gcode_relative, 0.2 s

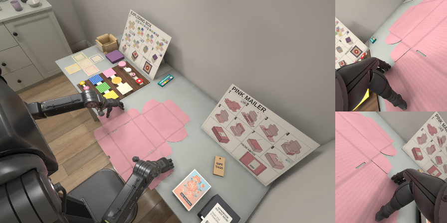R 392 -204 14, -4 0 -100, 100 -3 -4, 81, tips 13 -10 103, 18 89 104, 3 89 105, -11 90 102, -24 88 86. L 402 212 14, -5 0 -100, -100 3 5, 81, tips 13 10 103, 18 -89 104, 4 -90 105, -11 -90 102, -24 -88 86. Base. Camera 218 -381 858, 41 39 -82, 74 -67 5

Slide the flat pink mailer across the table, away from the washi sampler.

T1 G91 G1 X-3.3 Y5.8 Z12.0 A-0.5 B-2.5 C0.0 S80.6
T2 G91 G1 X12.4 Y-5.9 Z16.8 A-0.1 B0.4 C0.0 S80.6
